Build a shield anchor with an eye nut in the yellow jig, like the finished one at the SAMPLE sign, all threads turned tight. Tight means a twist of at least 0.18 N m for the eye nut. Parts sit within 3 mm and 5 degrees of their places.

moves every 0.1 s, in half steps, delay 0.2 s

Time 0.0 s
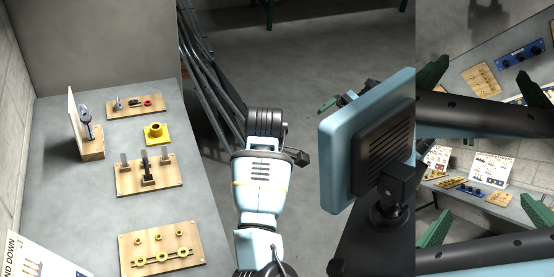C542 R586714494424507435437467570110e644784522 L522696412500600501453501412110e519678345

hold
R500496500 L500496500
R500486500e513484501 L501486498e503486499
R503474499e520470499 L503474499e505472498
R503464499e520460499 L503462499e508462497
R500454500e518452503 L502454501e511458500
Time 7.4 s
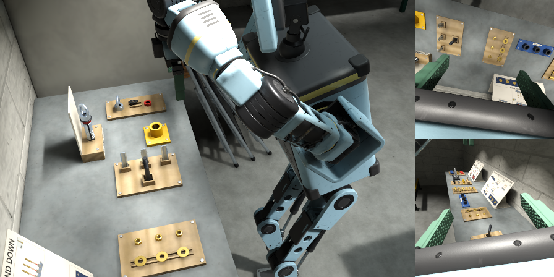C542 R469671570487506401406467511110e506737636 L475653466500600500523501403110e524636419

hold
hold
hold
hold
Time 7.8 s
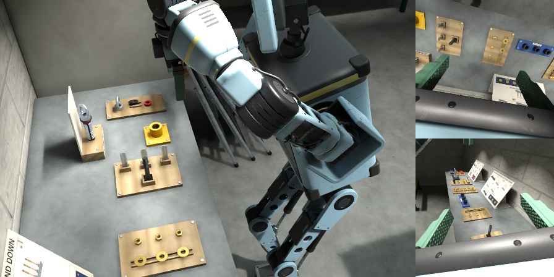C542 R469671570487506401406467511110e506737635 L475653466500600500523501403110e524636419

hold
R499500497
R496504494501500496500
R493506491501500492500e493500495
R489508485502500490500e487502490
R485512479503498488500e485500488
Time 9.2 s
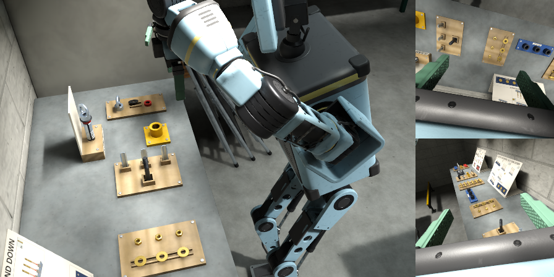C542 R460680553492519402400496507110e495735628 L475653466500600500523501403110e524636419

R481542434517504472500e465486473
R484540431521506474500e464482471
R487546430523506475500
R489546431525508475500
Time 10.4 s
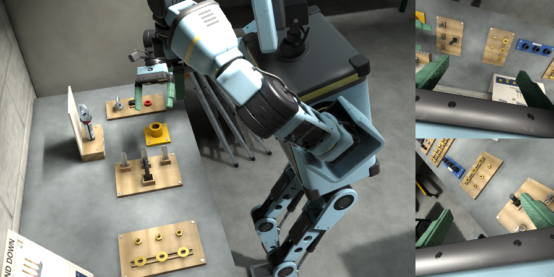C542 R453711511495569427415535539110e473720608 L475653466500600500523501403110e524636419

R490550477525520501500e482466476
R488544482525520503500e484466476
R485544488522522504500e485468479
R483538493519522507500e486470481
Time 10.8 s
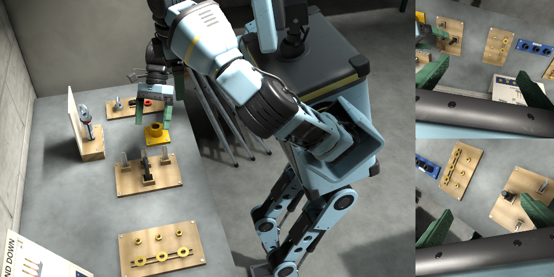C542 R451722504486582445423526558110e469712602 L475653466500600500523501403110e524635419

R484534498517520507500e488472482
R485528500516516508500e490472483
R484524502513514510500e493474486
R485522505512514509500e494478489
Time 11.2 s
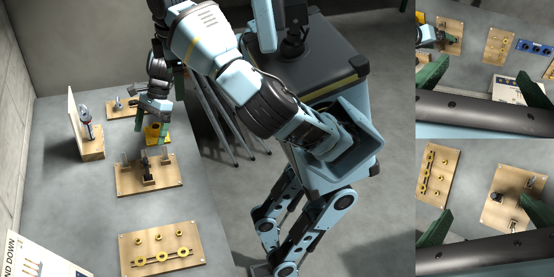C542 R447731503474588460432513572110e466706598 L475654466500600500523501403110e524636419

R486516503509512506500e496482490
R488512504507510505500e497486492
R492508503504506506500e498488495
R495506502503504503500
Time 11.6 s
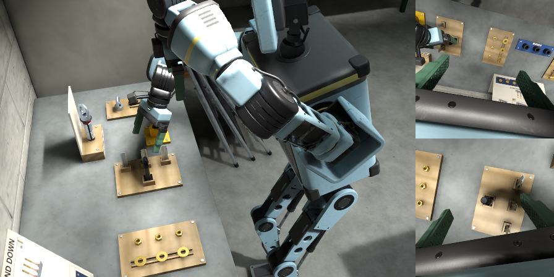C542 R444735503466589470439503579110e465702596 L475653466500600500523501403110e524635419

R497502501
R499500502502502501500
hold
R500500500
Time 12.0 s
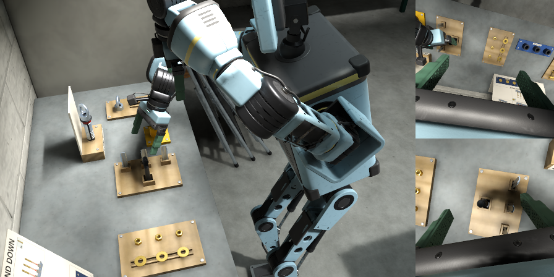C542 R443736504463589473441500581110e465701596 L475653466500600500523501403110e524636419

hold
R501506498500498500460
R501520492501498498460
R503536486501500496460
R503552482501500496460
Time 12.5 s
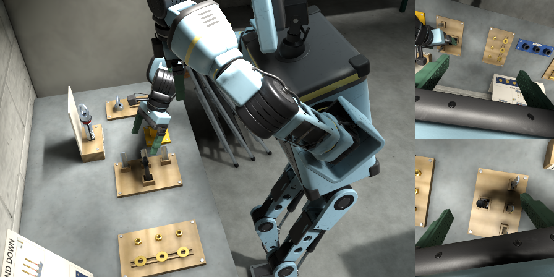C542 R443737504463589473441500581096e465702595 L475653466500600500523501403110e524636419

R501562481501500496470
R495566485
R493564491
R492562493
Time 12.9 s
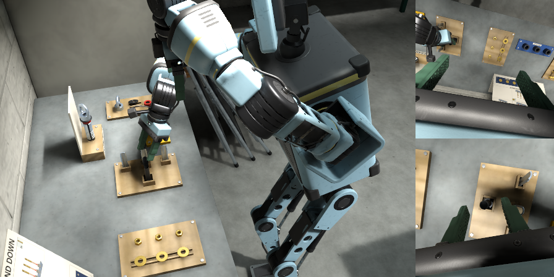C542 R444747500466590474441501581046e465707592 L475654466500600500523501403110e524636419

R491556494502498501500
R491546496
R495530496e501508496
hold
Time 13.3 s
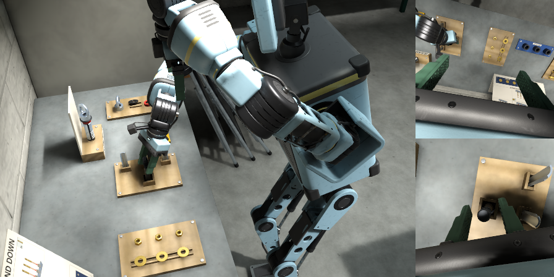C542 R442761498466591475441500581044e467714590 L475653466500600500523501403110e524636419

R500502500
hold
R500500500500500500460
R500500500500500500460
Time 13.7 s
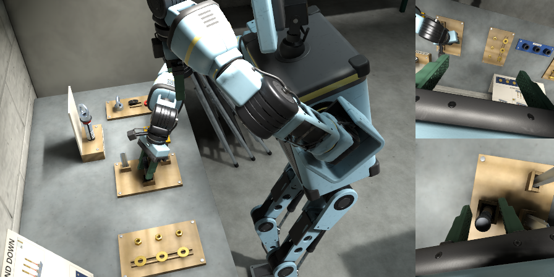C542 R441764498466591475441500581044e467715590 L475653466500600500523501403110e524636419

R500500500500500500460
hold
hold
hold
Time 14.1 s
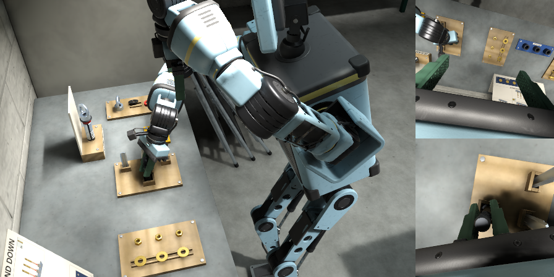C542 R441764498466590475441500581015e467715590 L475653466500600501523501403110e524636419

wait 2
R500482500
R500462500500502500500
R499440497497506501500
R501428503500508500500
R503416514500514500500
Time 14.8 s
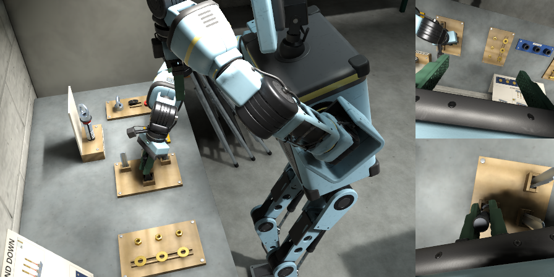C542 R441759498465590475442500581015e466712590 L475653466500600500523501403110e524636419

R505412530500518500500
R511438560500518500500
R517472588500518500500e512482573
R515494603498518499500
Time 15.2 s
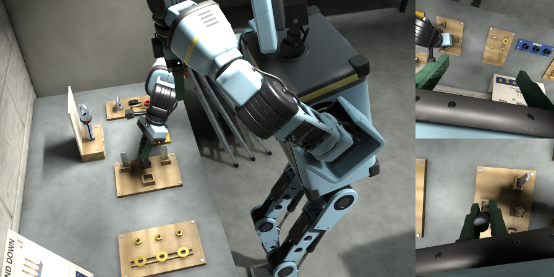C542 R442742503463590479451500587015e465704594 L475653466500600501523501403110e524636419

R508498604499516497500
R501502606501516498500
R495502605500516500500
R490502606500516500500
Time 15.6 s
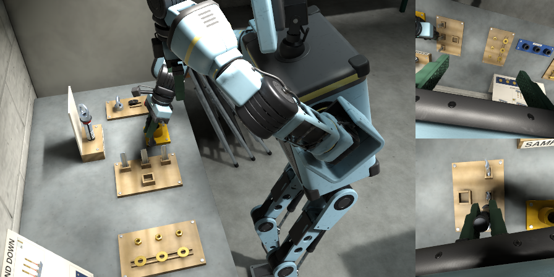C542 R444740525461590483462501592015e471703613 L475653466500600501523501403110e524636419

R490502606500516500500
R491502600502516501500e552484574
R493502590501514498500
R495500567501510498500
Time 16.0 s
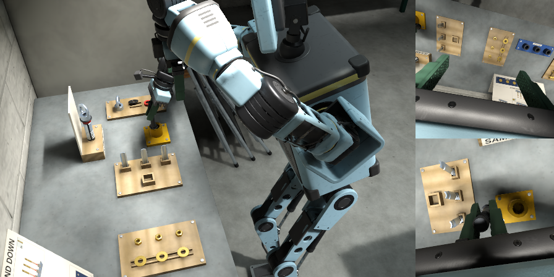C542 R442741548459590488474501596015e482702632 L475653466500600501523501403110e524636419

R496500543500506500500
R497500523
R500498506500502500500
R500498500
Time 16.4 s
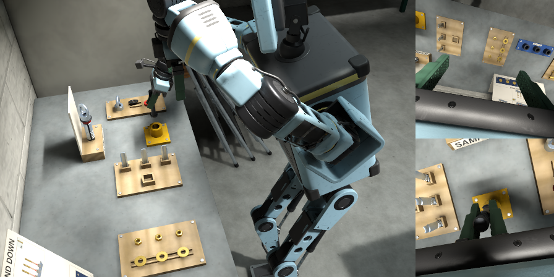C542 R441741561458590491480501598015e489700639 L475653466500600501523501403110e524636419

hold
R500502500
R500518500502500501500
R500534500
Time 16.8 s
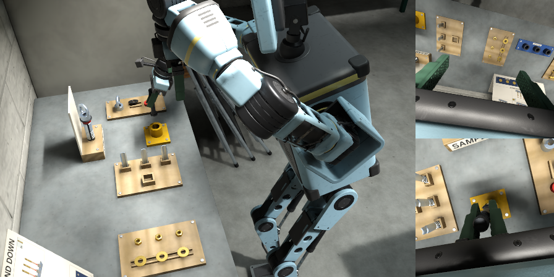C542 R441741561458591491481501598015e489700639 L475653466500600501523501403110e524636419

R501544498
R501548498501498503500
R500542500
R502532501
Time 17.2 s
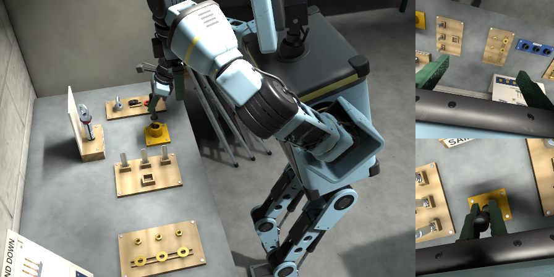C542 R440749561458590492481500598015e490704639 L475653466500600500523501403110e524636419

R502526501
R500522500
R500512500
hold
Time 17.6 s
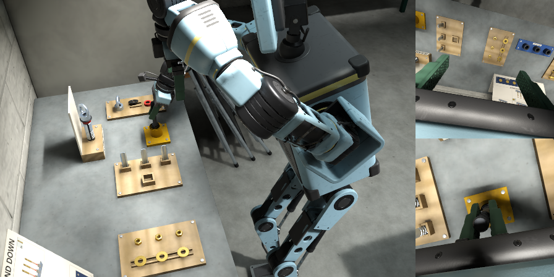C542 R441756561457590492480500598015e490706639 L475653466500600500523501403110e524636419

hold
R500514500
R499530502
R499534502
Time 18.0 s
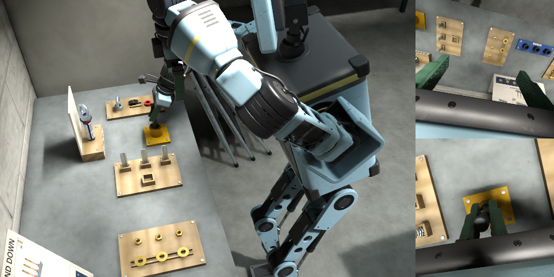C542 R441758561457590492480500598015e490707639 L475653466500600500523501403110e524636419

R500528500
R500518500e499500497
hold
hold
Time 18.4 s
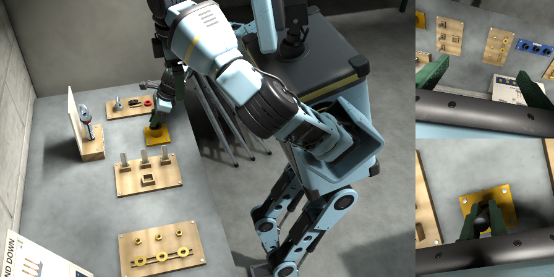C542 R441764561457590492480500598015e491709639 L475653466500600500523501403110e524636419

hold
R500500500500500500521
hold
hold
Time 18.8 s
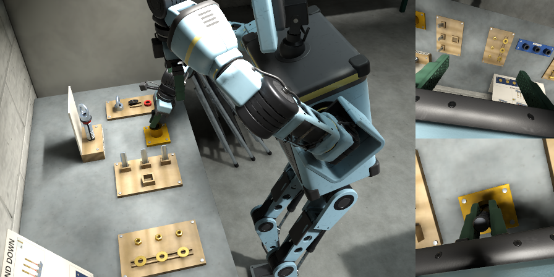C542 R441764561457590492480500598021e491708638 L475654466500600500523501403110e524636419

hold
hold
hold
hold
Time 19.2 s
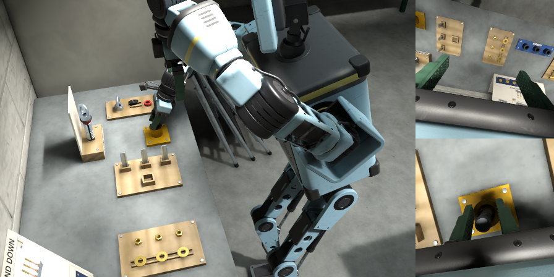C542 R441764561457590492480500598036e491708638 L475653466500600501523501403110e524636419

R500498500
R500482500
R500460500
R500434500
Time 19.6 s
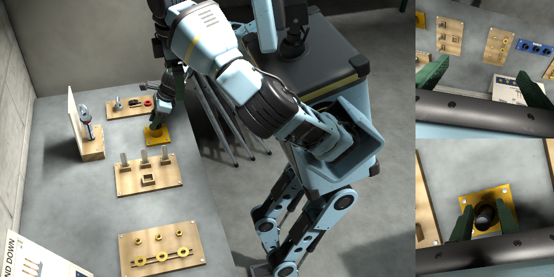C542 R441763561457590492480500598036e491708639 L475654466500600501523501403110e524636419

R501416496
R506426485500488496500
R509444471501474492500
R511468461504462489500
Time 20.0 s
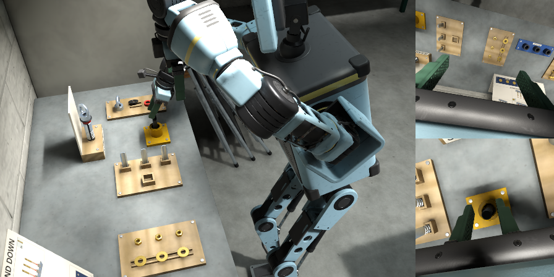C542 R441748560459590490476500597036e489703639 L475653466500600500523501403110e524636419

R516488455506450485500e477488478
R520502450508442484500
R521504446510436487500
R523510442512432485500
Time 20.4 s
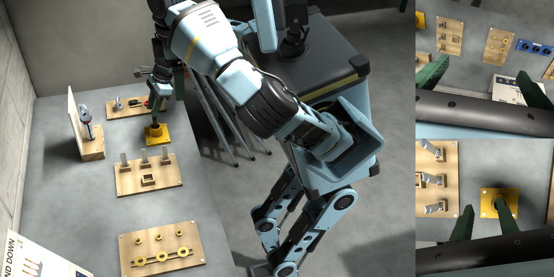C542 R445743550473595482444500583036e484701634 L475653466500600500523501403110e524635419

R524512440516428487500
R525518437520422488500
R526520435522418489500
R525520437524416494500e455496413
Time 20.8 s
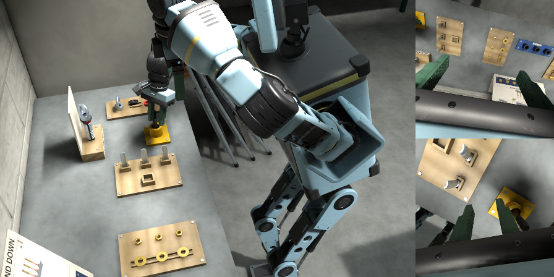C542 R450746537492598484409499541036e475702621 L475653466500600500523500403110e524635419

R521518442522420498500e461492414
R516514455518438498500e473494431
R510508470513458501500
R506506485506478502500
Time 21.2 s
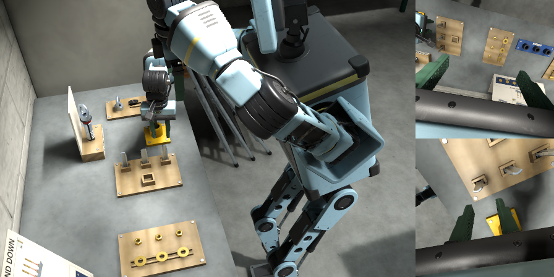C542 R455750525501600498401500486036e467701604 L475654466500600500523501403110e524636419

R501502496
hold
hold
R500518504500502500500
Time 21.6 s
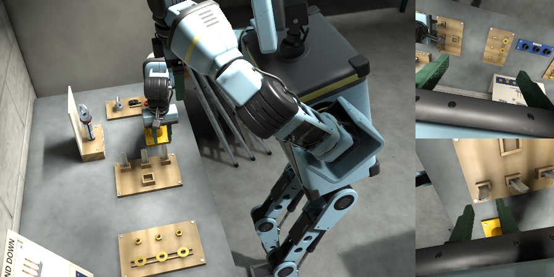C542 R456751523500600500403500476036e466701601 L475653466500600500523501403110e524636419

R502540507500504500500
R502556507
R499558504
R500554500
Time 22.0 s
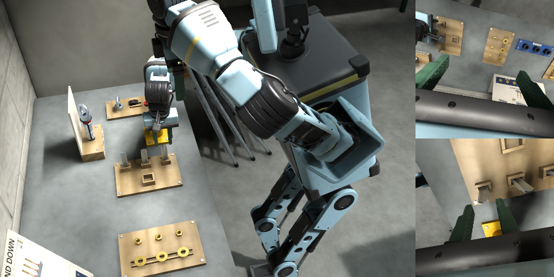C542 R456758524500600500403500478036e467705602 L475654466500600501523501403110e524636419

R500542500
R500522500
hold
hold
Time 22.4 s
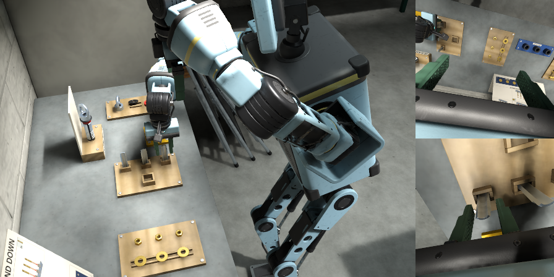C542 R456767524500600500402500478036e468709602 L475653466500600501523501403110e524636419

R500500500500500500464
hold
hold
hold
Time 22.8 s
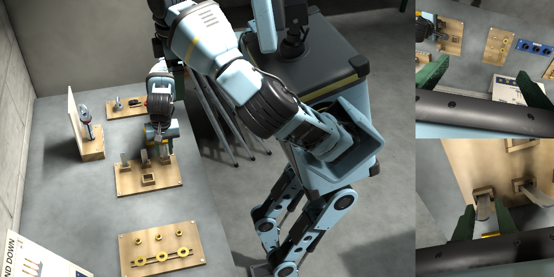C542 R456767524500600500402500478020e468709602 L475653466500600501523501403110e524636419

hold
hold
hold
hold
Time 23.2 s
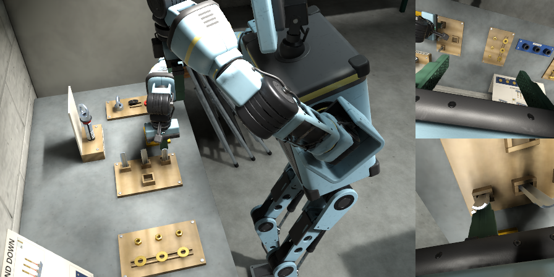C542 R456767524500600500402500478000e468709602 L475653466500600501523501403110e524636419

R500500500500500500534
hold
hold
hold
hold
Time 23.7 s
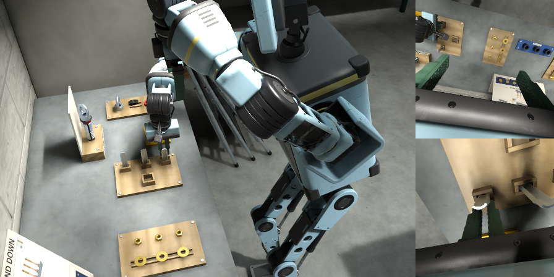C542 R456767524500600500402500478025e468709602 L475653466500600501523501403110e524636419

hold
R501500498504498501500
R500500496508498501500
R499500491514498503500
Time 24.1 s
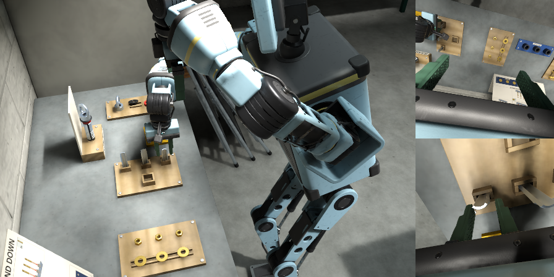C542 R456767524500600501403500477034e467709601 L475653466500600500523501403110e524636419

R500500489519498506500
R500500489520498504500
R501500492516498502500
R500498496
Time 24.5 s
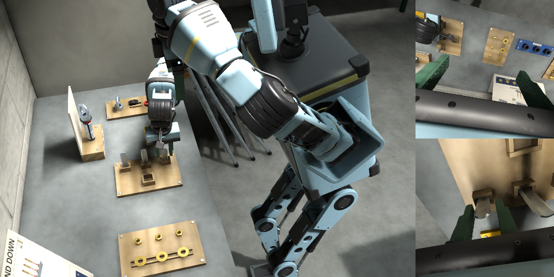C542 R456767522497599512403500476034e466708595 L475653466500600500523501403110e524636419

R501498498504500501500
R499500502
hold
R500500500500500500481
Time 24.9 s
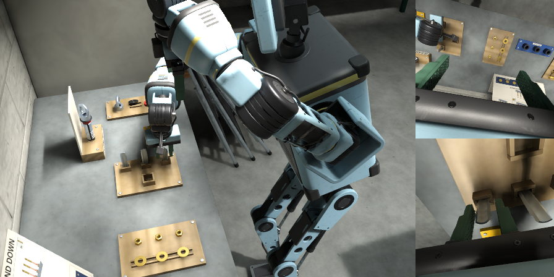C542 R456767522496598518403500475034e465707590 L475653466500600500523501403110e524636419

hold
hold
hold
R498500499
R498500499499500502494
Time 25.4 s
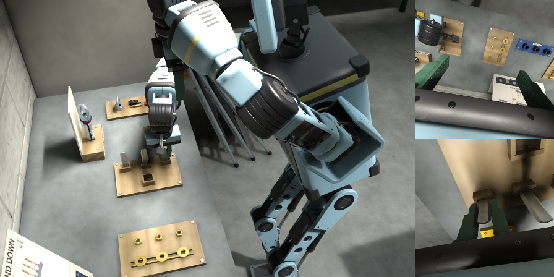C542 R456767522496598518403501475020e465707590 L475653466500600500523501403110e524636419

hold
hold
R500482496
R501460492
R502432490498500499500e494460493
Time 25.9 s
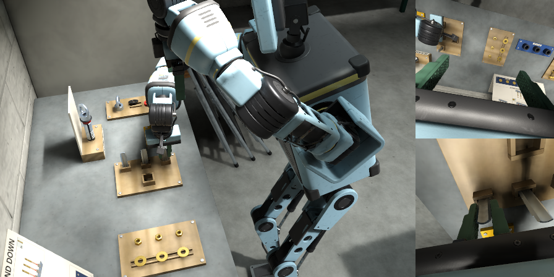C542 R456767522496598518403500475020e465707590 L475653466500600500523501403110e524636419

R503418497498502499500e493434502
R508436533496512500500e501444541
R513466576493522497500
R514486600491526496500
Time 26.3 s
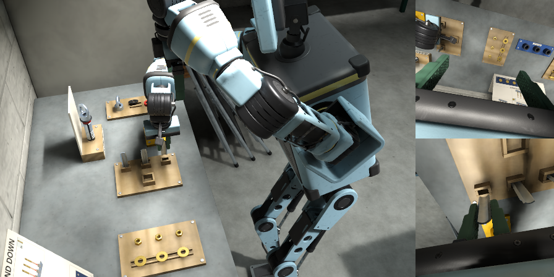C542 R457752521496599517403500477020e464696593 L475653466500600501523501403110e524636419

R513496604492526499500
R513500602492526499500
R512500601492526499500
R501500600492526499500
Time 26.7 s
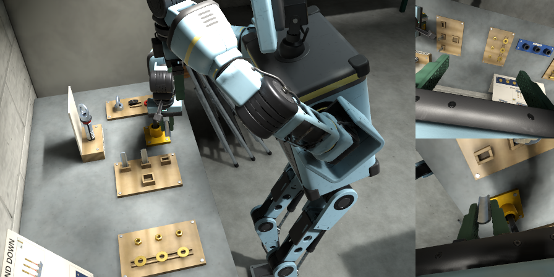C542 R459750543499599511400500496020e472696617 L475653466500600500523501403110e524636419

R486500600491528501500
R462500584491526501500
R445500564493524502500
R447500541495518502500
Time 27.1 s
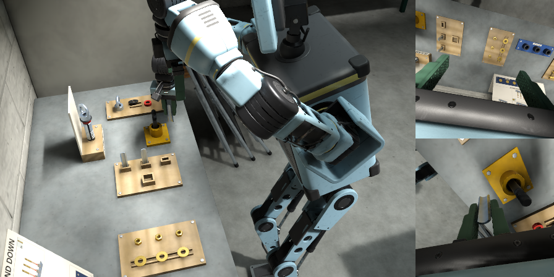C542 R458749561501600505401500514020e483696633 L475653466500600501523501403110e524636419

R461500523497512503500e508492507
R478500511499506502500
hold
hold
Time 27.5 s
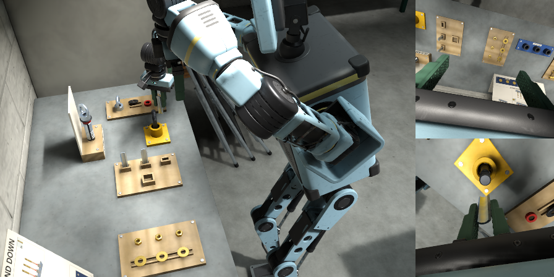C542 R447750572500600500404500528020e488695639 L475653466500600501523501403110e524635419

hold
R496508483
R490518470497498501500
R489524468497496503500
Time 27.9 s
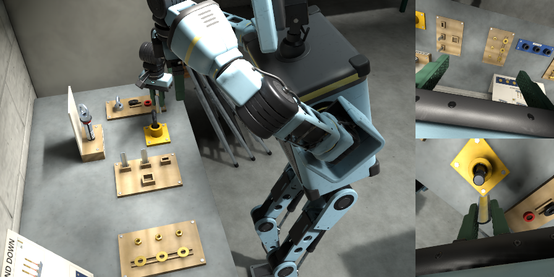C542 R447750572500600500404500528020e487696638 L475653466500600500523501403110e524636419

R489526472
R494528483
R498530493
R499532497
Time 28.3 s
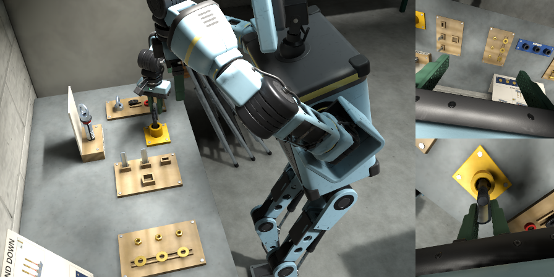C542 R445755565499600498404499527020e484698634 L475653466500600500523501403110e524636419

R500532500
R500532500
R500528500
R500518500
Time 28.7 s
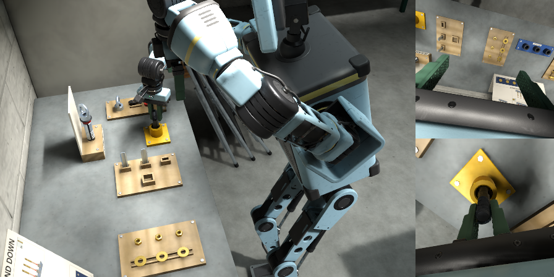C542 R445762565499600498404499527020e484701633 L475653466500600500523501403110e524636419

R500506500
hold
hold
R500500500500498500512
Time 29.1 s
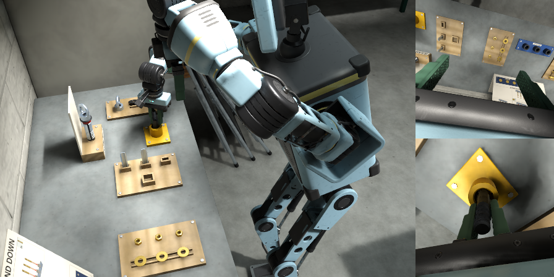C542 R445765564499600498404499527020e484702633 L475653466500600500523501403110e524635419

hold
hold
R500500500
hold
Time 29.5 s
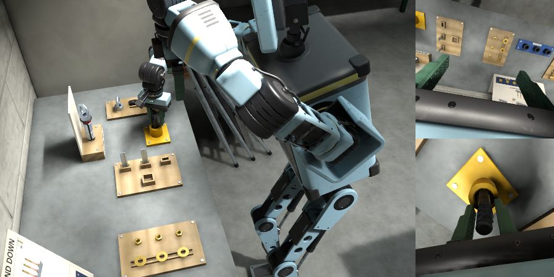C542 R445765564499600498403499526032e484702633 L475653466500600501523501403110e524636419

hold
hold
hold
R500482500
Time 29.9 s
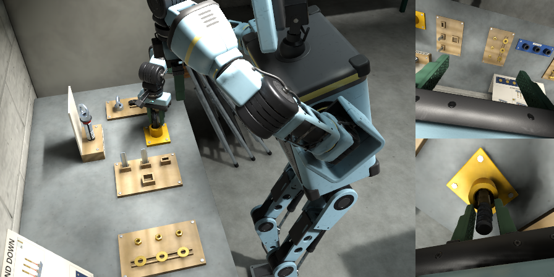C542 R445765564499600498403499526032e484702633 L475653466500600501523501403110e524636419

R500460500
R500434500
R500418494500500500504
R489420472500494500500e478466479
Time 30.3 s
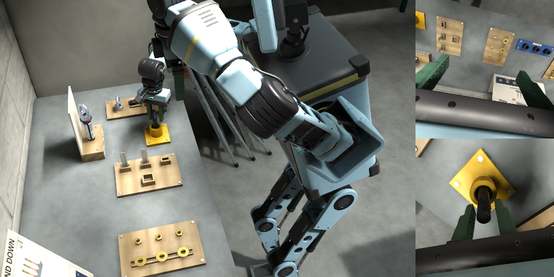C542 R445757565499600498403499526032e484699634 L475653466500600501523501403110e524636419

R476438447500486500500
R464470428501478498500
R457494414503474499500
R455510407502472501500
